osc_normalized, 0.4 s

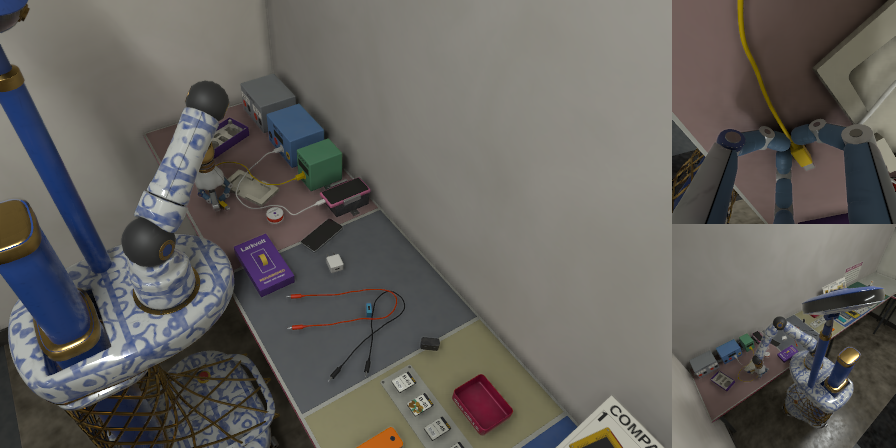R 309 353 -1, 4 -7 -100, 69 -72 8, 8, tips 0 -1 132, 15 9 132, -15 9 132. Base. Camera 18 -869 1180, 35 59 -73, 86 -51 0

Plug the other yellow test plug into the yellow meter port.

[0.001, 0.000, 0.033, 0.000, 0.000, 0.000, 0.95, 0.000, 0.070, -0.063, -0.102, -0.062, -0.082, 0.101, -0.061, -0.080, 0.000, 0.000, 0.000]
